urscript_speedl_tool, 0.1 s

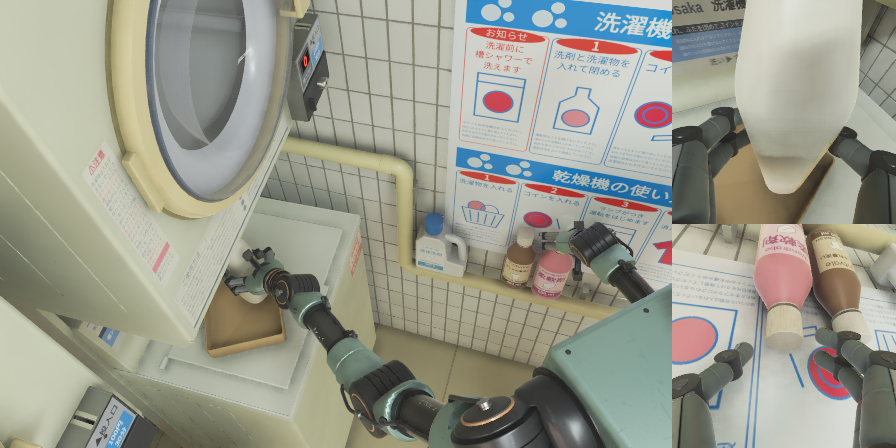R 398 1265 785, 4 82 57, -100 0 7, 55, tips 0 -37 145, 12 36 146, -12 35 146. L -354 1166 707, -66 49 58, 66 1 75, 55, tips 0 40 145, 12 -32 146, -12 -32 146. Camera 2141, -10 82 57, 99 12 0

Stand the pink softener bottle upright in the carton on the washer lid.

speedl(in_tool([0.033, 0.005, 0.085, 0.00, 0.04, 0.01]), a=5) # right
rq_move(142) # right
set_thumb([0.000, 0.000, 0.000]) # right
set_index([0.000, 0.000, 0.000]) # right
set_middle([0.000, 0.000, 0.000]) # right
speedl(in_tool([-0.029, 0.002, 0.016, 0.00, 0.00, 0.00]), a=5) # left
rq_move(173) # left
set_thumb([0.000, 0.000, 0.000]) # left
set_index([0.000, 0.000, 0.000]) # left
set_middle([0.000, 0.000, 0.000]) # left
